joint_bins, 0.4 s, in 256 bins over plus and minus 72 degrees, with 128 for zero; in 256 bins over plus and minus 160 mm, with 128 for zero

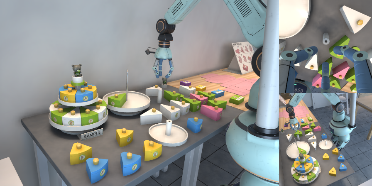R joints 3 27 98 1 47 92, 495 -29 162, -1 0 -100, -9 -100 0, 40, tips 0 -28 147, 24 14 147, -24 14 147. Torso joints 273. Base. Camera -232 818 455, 68 -65 -34, -67 -74 5

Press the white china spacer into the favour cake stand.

129 137 130 128 117 119 71 128 128 128 128 128 128 128 128 128 128 128 128 128
